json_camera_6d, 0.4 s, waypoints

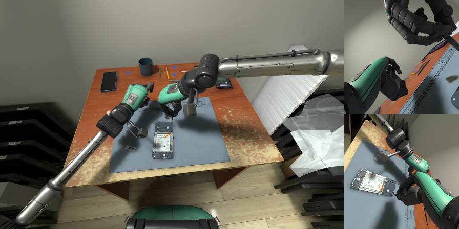R -2 -3 513, 10 55 83, -95 -20 24, 0, tips 13 38 125, 21 48 122, 4 54 123, -9 33 67, -19 34 62. L -93 -85 608, 26 -20 94, -38 88 29, 10, tips 17 -29 107, 18 -65 108, 6 -43 74, -10 -40 66, -21 -40 60. Base. Head 0 44. Camera 1257, 0 -60 -80
{"right": {"position": [-0.002, -0.003, 0.513], "rotation": [-0.301, 0.810, -0.503, -0.949, -0.201, 0.243], "gripper": 0.000, "thumb": [0.013, 0.038, 0.125], "index": [0.021, 0.048, 0.122], "middle": [0.004, 0.054, 0.123], "ring": [-0.009, 0.033, 0.067], "little": [-0.019, 0.034, 0.062]}, "left": {"position": [-0.093, -0.085, 0.608], "rotation": [0.886, 0.439, -0.152, -0.384, 0.876, 0.292], "gripper": 0.010, "thumb": [0.017, -0.029, 0.107], "index": [0.018, -0.065, 0.108], "middle": [0.006, -0.043, 0.074], "ring": [-0.010, -0.040, 0.066], "little": [-0.021, -0.040, 0.060]}, "base": [0.000, 0.000, 0.000], "head": [0.003, 0.766]}

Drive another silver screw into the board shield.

{"right": {"position": [0.002, -0.003, 0.513], "rotation": [0.395, 0.786, -0.475, -0.919, 0.348, -0.187], "gripper": 0.000, "thumb": [0.011, 0.046, 0.122], "index": [0.020, 0.047, 0.122], "middle": [0.005, 0.049, 0.120], "ring": [-0.009, 0.033, 0.067], "little": [-0.018, 0.034, 0.063]}, "left": {"position": [-0.093, -0.086, 0.607], "rotation": [0.886, 0.439, -0.152, -0.384, 0.876, 0.293], "gripper": 0.010, "thumb": [0.017, -0.028, 0.107], "index": [0.018, -0.065, 0.108], "middle": [0.006, -0.043, 0.074], "ring": [-0.010, -0.040, 0.065], "little": [-0.021, -0.040, 0.060]}, "base": [0.000, 0.000, 0.000], "head": [0.004, 0.766]}
